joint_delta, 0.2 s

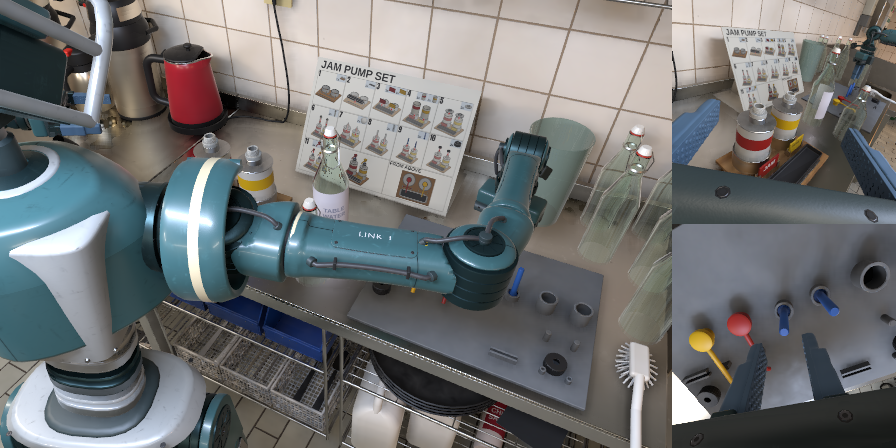R joints 111 99 -113 78 -93 87 13, 301 -658 141, 0 0 -100, -54 -84 0, 33. L joints 67 66 -76 98 -12 45 -94, 498 167 274, 24 -97 -10, -97 -24 -1, 110. Torso joints 508. Base. Camera -400 -401 819, 73 6 -68, 7 -100 0

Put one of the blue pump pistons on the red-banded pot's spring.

R522500460496501481499500 L501500500500500500501500
